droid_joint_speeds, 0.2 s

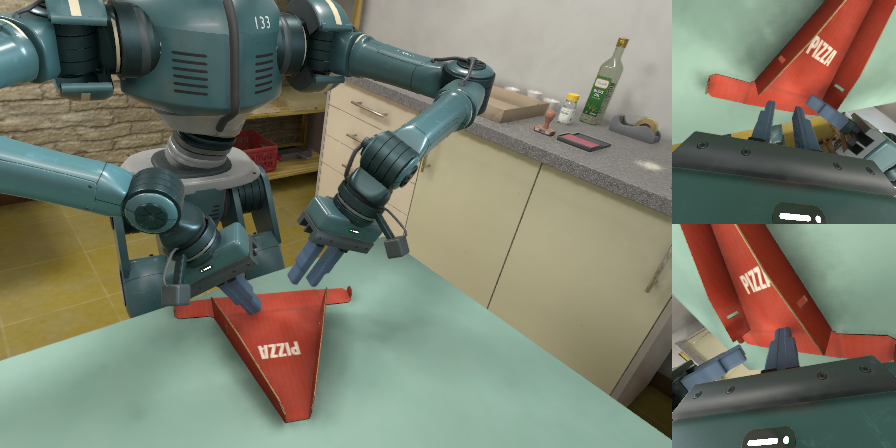R joints 83 50 -104 117 -98 41 -90, 413 -77 27, 14 55 -82, -37 -74 -56, 0. L joints 89 27 -99 95 -71 63 -121, 426 2 62, -18 -40 -90, 1 -91 41, 26. Torso joints 376. Base. Camera 880 -305 466, -69 53 -49, 54 83 13

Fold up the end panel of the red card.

[-0.02, -0.07, 0.08, -0.15, 0.27, 0.12, 0.47, 1.00, 0.19, 0.07, -0.19, 0.44, -0.28, -0.17, 1.13, 0.76, 0.001, 0.000, 0.000, 0.00]
